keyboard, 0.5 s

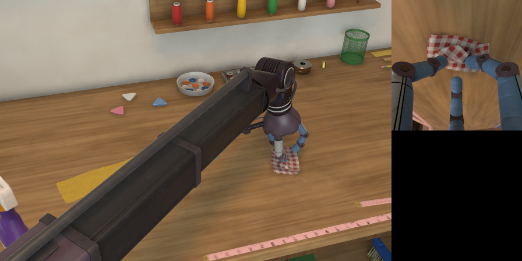R 227 739 891, 23 96 13, 33 -20 92, 30, tips 0 -23 146, 20 11 146, -20 12 146. Camera 1580, 0 60 80, 100 0 0

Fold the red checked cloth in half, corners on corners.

> a2 f6 w5 k3 e16 j9 z6
